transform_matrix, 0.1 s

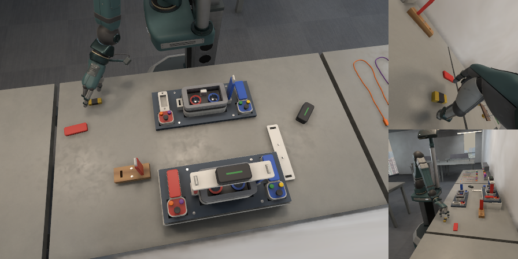R 401 369 45, 37 13 -92, 45 84 30, 53, tips 15 0 125, 15 93 125, 6 44 74. Base. Camera 139 894 826, -10 -38 -92, -98 20 3
matrix: -0.810 0.453 0.373 0.401 0.529 0.839 0.128 0.369 -0.255 0.301 -0.919 0.045; gripper: 0.053; thumb: 0.015 0.000 0.125; index: 0.015 0.093 0.125; middle: 0.006 0.044 0.074
base: 0.000 0.000 0.000

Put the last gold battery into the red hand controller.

matrix: -0.734 0.634 0.246 0.402 0.679 0.703 0.213 0.367 -0.038 0.323 -0.946 0.045; thumb: 0.015 0.000 0.124; index: 0.015 0.092 0.126
